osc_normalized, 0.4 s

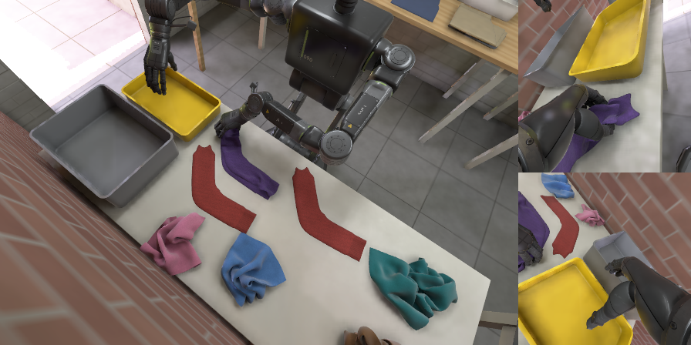R 446 -396 201, 0 0 -100, 92 39 0, 96, tips 15 -13 123, 21 106 124, 4 106 125, -13 107 122, -28 105 102. L 376 -173 16, 1 -1 -100, -63 78 -2, 44, tips 16 -28 125, 21 -82 127, 4 -92 126, -13 -94 122, -28 -93 108. Base. Camera 828 231 892, -38 -20 -90, -59 80 7

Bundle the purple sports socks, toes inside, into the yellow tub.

[0.000, 0.000, 0.000, 0.000, 0.000, 0.000, -1.00, 0.000, 0.000, 0.000, 0.000, 0.000, 0.000, 0.000, 0.000, 0.000, 0.000, 0.000, 0.000, 0.000, 0.000, 0.000, 0.002, -0.001, -0.001, -0.001, -0.001, 0.016, -0.76, -0.004, 0.167, -0.012, 0.000, -0.066, -0.012, 0.000, -0.024, -0.003, 0.000, -0.013, 0.000, 0.002, -0.011, -0.003, 0.000, 0.000, 0.000]
